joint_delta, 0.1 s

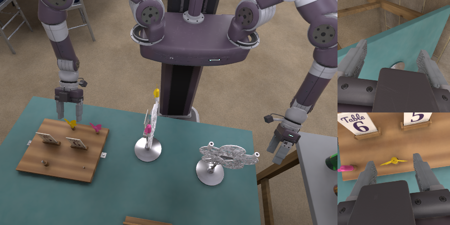R joints 75 39 55 81 -72 -37 8, 283 -514 92, 62 -10 -78, -16 -99 0, 68. L joints 37 32 71 65 103 36 -71, 451 323 97, 59 -27 -76, 69 -32 65, 92. Torso joints 793. Base. Camera 725 -154 829, -54 7 -84, 2 100 6

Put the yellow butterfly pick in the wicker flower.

R489518503480518501494500 B500500500
